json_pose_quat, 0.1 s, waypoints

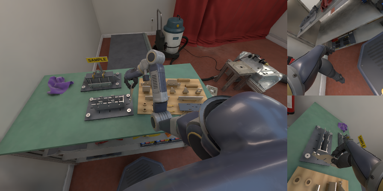R 515 -172 1033, 5 7 -100, 59 81 8, 0, tips 15 39 124, 24 52 125, 6 53 125, -10 42 56, -22 42 51. L 92 271 523, 0 0 -100, -100 0 0, 96, tips 15 12 123, 21 -106 124, 4 -106 125, -13 -107 122, -28 -104 102. Base. Head -28 52. Camera 98 -35 1505, 54 -29 -79, -47 -88 0
{"right": {"position": [0.515, -0.172, 1.033], "rotation": [0.012, 0.310, 0.950, 0.038], "gripper": 0.000, "thumb": [0.015, 0.039, 0.124], "index": [0.024, 0.052, 0.125], "middle": [0.006, 0.053, 0.125], "ring": [-0.010, 0.042, 0.056], "little": [-0.022, 0.042, 0.051]}, "left": {"position": [0.092, 0.271, 0.523], "rotation": [0.001, 0.707, -0.707, 0.000], "gripper": 0.096, "thumb": [0.015, 0.012, 0.123], "index": [0.021, -0.106, 0.124], "middle": [0.004, -0.106, 0.125], "ring": [-0.013, -0.107, 0.122], "little": [-0.028, -0.104, 0.102]}, "base": [0.000, 0.000, 0.000], "head": [-0.489, 0.914]}

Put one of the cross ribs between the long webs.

{"right": {"position": [0.527, -0.104, 1.032], "rotation": [0.009, 0.213, 0.976, 0.043], "thumb": [0.018, 0.063, 0.114], "index": [0.020, 0.040, 0.121], "middle": [0.005, 0.044, 0.120], "ring": [-0.010, 0.041, 0.057]}, "left": {"position": [0.092, 0.272, 0.522]}, "head": [-0.487, 0.914]}
